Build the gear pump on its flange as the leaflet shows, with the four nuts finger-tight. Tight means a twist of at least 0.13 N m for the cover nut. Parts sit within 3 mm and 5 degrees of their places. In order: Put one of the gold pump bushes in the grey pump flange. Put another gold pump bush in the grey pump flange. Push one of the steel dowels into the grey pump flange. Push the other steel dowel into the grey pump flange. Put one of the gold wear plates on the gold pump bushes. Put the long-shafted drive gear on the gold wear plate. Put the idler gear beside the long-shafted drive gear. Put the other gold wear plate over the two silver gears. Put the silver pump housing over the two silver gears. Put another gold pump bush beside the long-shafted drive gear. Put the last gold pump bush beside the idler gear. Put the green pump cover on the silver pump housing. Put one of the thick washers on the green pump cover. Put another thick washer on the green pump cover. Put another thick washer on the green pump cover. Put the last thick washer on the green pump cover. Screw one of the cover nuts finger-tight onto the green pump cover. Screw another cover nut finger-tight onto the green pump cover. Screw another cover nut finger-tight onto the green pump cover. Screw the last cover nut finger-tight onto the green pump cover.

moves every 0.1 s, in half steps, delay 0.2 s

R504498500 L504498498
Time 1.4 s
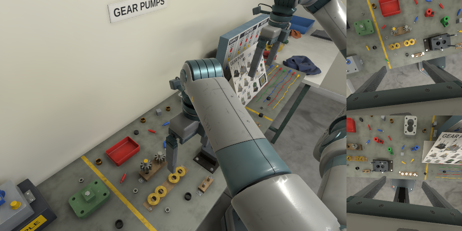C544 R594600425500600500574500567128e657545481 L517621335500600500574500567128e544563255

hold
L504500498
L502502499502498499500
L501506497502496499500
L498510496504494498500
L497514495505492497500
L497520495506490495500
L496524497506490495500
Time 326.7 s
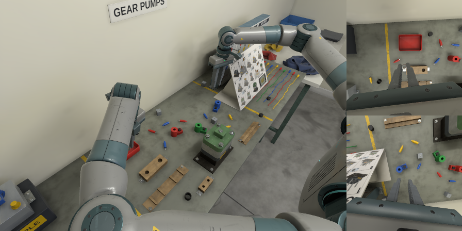C544 R568654474500600500415500448026e653582465 L470652367489599507556500583016e477589278

L638474530499480498500e512478572
L639476532499480498500e515472575
L639478532499480498500
L638480530499478498500
L638480530501478497500
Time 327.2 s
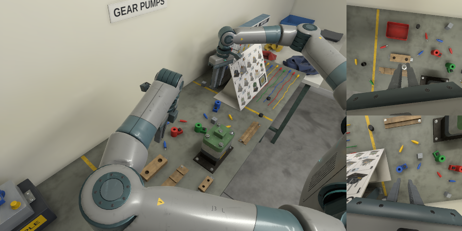C544 R568654474500600500415500448026e653582465 L503646375488599505541500591016e480584292

L638482530501478497500
L638484530502480499500
L638488530500480500500
L638492530500480500500
L640494529499478498500e561478606
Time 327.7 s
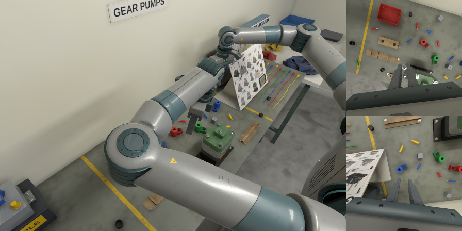C544 R568654474500600500415500448026e653582465 L529643382488599503527500596016e488579314

L638500530501478497500
L637506528501478497500
L630522527502480499500
L618538524502480499500
L580552515
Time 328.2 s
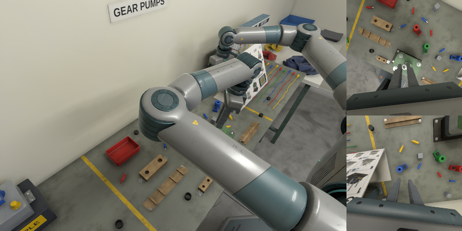C544 R568654474500600500415500448026e653582465 L559643389488599501511500599016e503575337

L540558505
L511542499
hold
L500504496500498500500
hold
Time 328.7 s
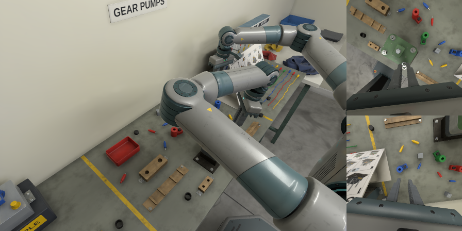C544 R568654474500600500415500448026e653582465 L572653392488599501504500600016e509580345

L501498497500500500500
hold
hold
hold
hold
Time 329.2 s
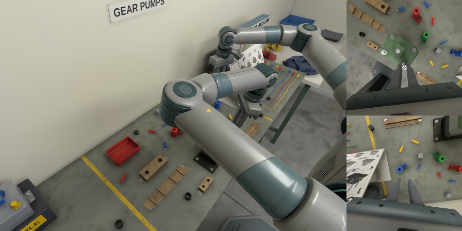C544 R568654474500600500415500448026e653582465 L572654392488599501504500600016e509580345

hold
L500498496
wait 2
L498500496
L498504496
L498508496
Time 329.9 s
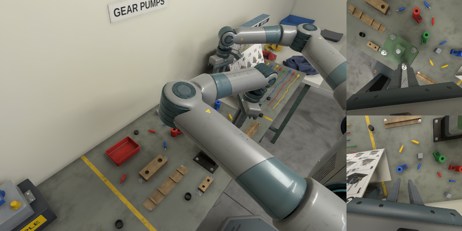C544 R568654474500600500415500448026e653582465 L572654391488599501504500600016e509580345

L499510498
L501510497
L501512497
L501510497
hold
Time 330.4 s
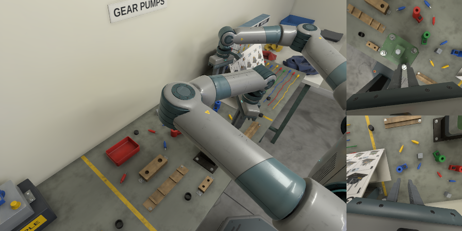C544 R568654474500600500415500448026e653582465 L572656392488599501504500600016e509582345

hold
L500502496500500500511
hold
L500500496
hold
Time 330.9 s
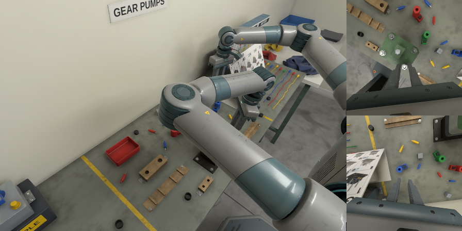C544 R568654474500600500415500448026e653582465 L572657392488599501504500600027e509582345

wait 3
L501498497499500494500
L501498497500500487500
L501498497500500482500
L499498498500500480500
hold
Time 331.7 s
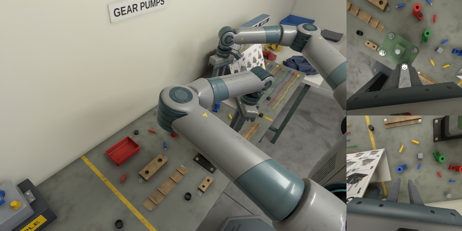C544 R568654474500600500415500448026e653582465 L572657391495600501504500600027e506584343

L501498497
hold
hold
hold
L500498496500502500473
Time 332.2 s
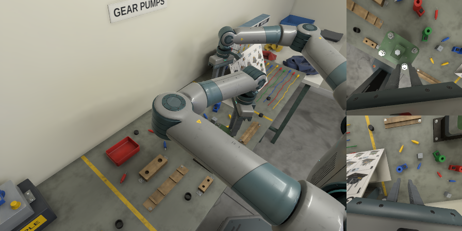C544 R568654474500600500415500448026e653582465 L572657392500600500504500600027e504587341

L500498496500508500500
L501498497500532500500
L500498496500560500500
L500498496500592500500
L500498496500616500500
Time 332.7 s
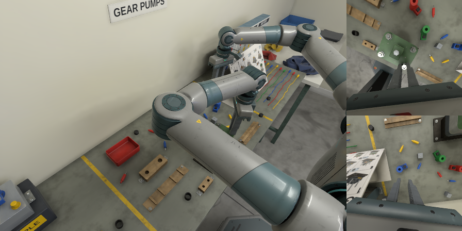C544 R568654474500600500415500448026e653582465 L572657392500600500520500598016e504587341

L499498494500628500500e497514499
L499498494500632500500
L499498494500634500500
L499498494500634500500
L499498494498634501500
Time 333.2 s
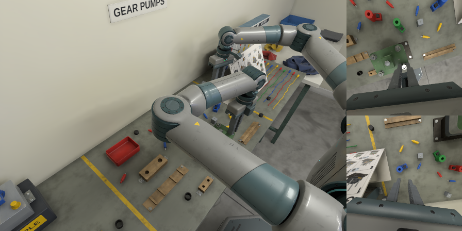C544 R568654474500600500415500448026e653582465 L572657392500600500590500544016e504590341

L499498494499634503500
L499498494501636502500e501510502
L499498494500636500500
L499498494500634500500
L499498494501634502500
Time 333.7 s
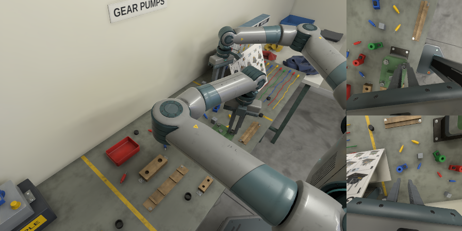C544 R568654474500600500415500448026e653581465 L572657392500600500585500447016e503593341

L499498494501634502500
L497498495501634502500
L497498495499634503500
L497498495501634502500
L497498495501636502500e504504503
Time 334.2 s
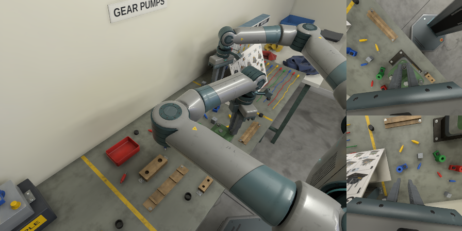C544 R568654474500600500415500448026e653581465 L572657392501600500502500400016e504595341

L497498495501636502500
L497498495501634502500
L497498495501634502500
L497498495501634502500
L498498496500634500500
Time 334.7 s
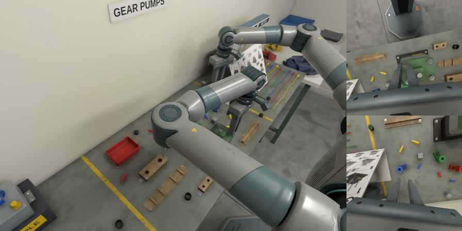C544 R568654474500600500415500448026e653582465 L572657392500600500411500454016e504596341

L498498496500634500500
L498498496501634502500e500500500
L498498496501634502500
L500498496501628502500
L500498496500590500500
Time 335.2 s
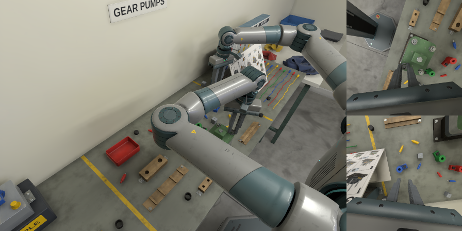C544 R568654474500600500415500448026e653582465 L572657392500600500409500541016e504597342

L500498496500548500500
hold
hold
hold
hold
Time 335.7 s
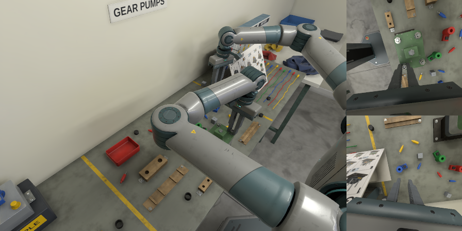C544 R568654474500600500415500448026e653582465 L572657392500600500432500573016e504598342

L500498496500496500511
L500498496500490500500
L500498496500466500500
L499498498500438500500
L499498498500406500500
L501498497500382500500
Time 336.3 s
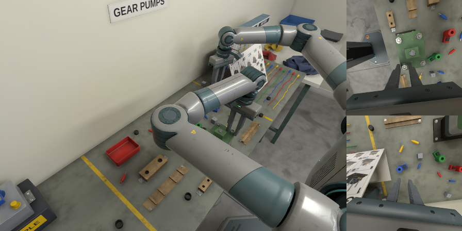C544 R568654474500600500415500448026e653582465 L572657391500600500424500565027e504598341

L501498497500370500500
L501498497500364500500
L501498497500362500500
L500498496500362500500e499488498
L500498496500362500500
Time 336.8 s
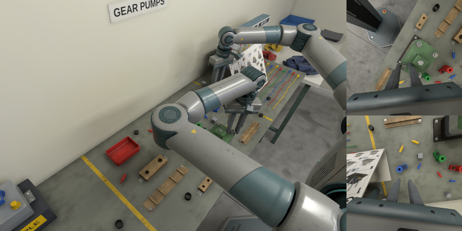C544 R568654474500600500415500448026e653582465 L572657391500600500402500481027e504597342

L498498496500362500500
L499498498500362500500
L501500497500362500500
L501500497500362500500
L501498497500364500500
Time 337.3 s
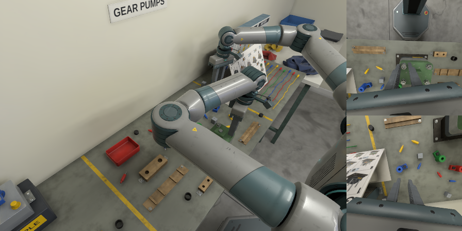C544 R568654474500600500415500448026e653582465 L572657391500600500466500406027e504595341

L501498497500364500500
L501498497500362500500
L500498496500362500500
L500498496500362500500
L500498496500362500500e499486498
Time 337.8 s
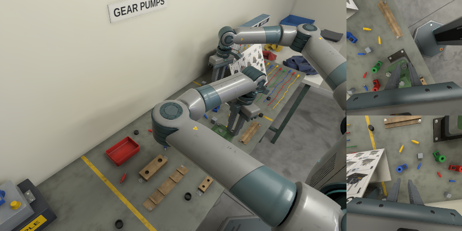C544 R568654474500600500415500448026e653582465 L572657392500600500571500429027e504593341

L501498497500362500500
L499498498500362500500
L501498497502362499500
L501498497502362499500
L501498497500362500500
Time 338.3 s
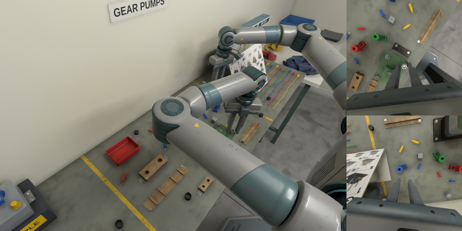C544 R568654474500600500415500448026e653582465 L572657391500600500599500514027e504590341

L501498497500362500500
L501498497500370500500
L498498496502408499500
L498498496
hold
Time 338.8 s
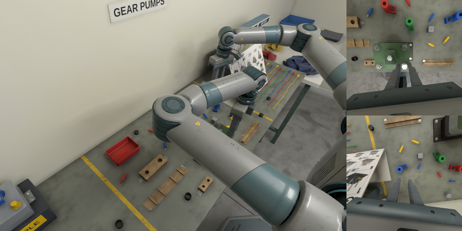C544 R568654474500600500415500448026e653582465 L572657392500600500541500591027e504588341

L501498497
hold
L501498497500500500500
L501498497500502500473
hold
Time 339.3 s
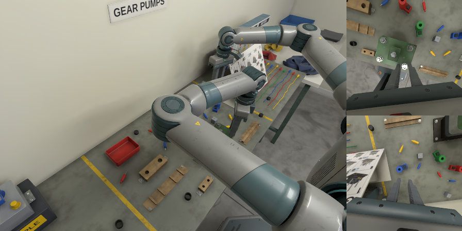C544 R568654474500600500415500448026e653582465 L572657391500600500529500596026e504588341

L500498496500520500500
L500498496500546500500e500500500
L500498496500578500500
L500500496500608500500
L500500496500626500500
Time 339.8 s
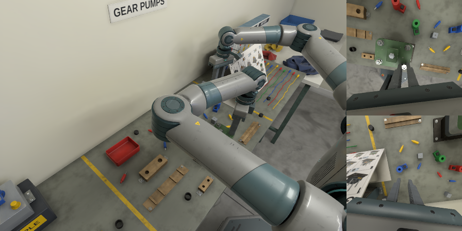C544 R568654474500600500415500448026e653582465 L572657392500600500557500582016e504588341

L499500494500634500500
L499500494500638500500
L499500494501638502500
L499500494501638502500
L499500494501638502500
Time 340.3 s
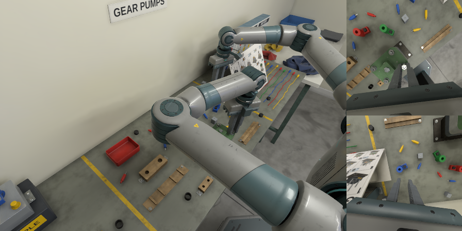C544 R568654474500600500415500448026e653582465 L572657392501600500600499506016e503592341

L499500494499638503500
L499500494499640503500e501504502
L499500494499640503500
L499500494499638503500
L497500495500638500500
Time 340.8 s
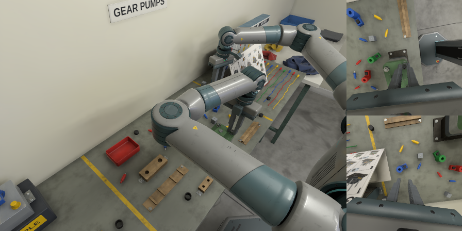C544 R568654474500600500415500448026e653582465 L572657392500600500556500417016e504593341

L497500495500638500500
L497500495500638500500
L497500495501638502500
L497500495501638502500
L498500496501640502500
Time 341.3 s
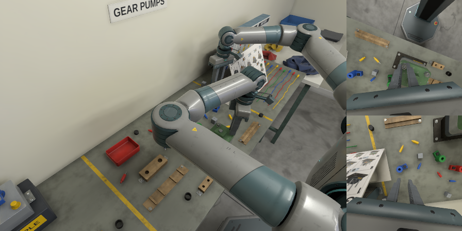C544 R568654474500600500415500448026e653582465 L572657392501600500458500409016e504596341

L498500496501640502500
L498500496501638502500
L498500496500638500500e500504500
L498500496500638500500
L498500496500638500500
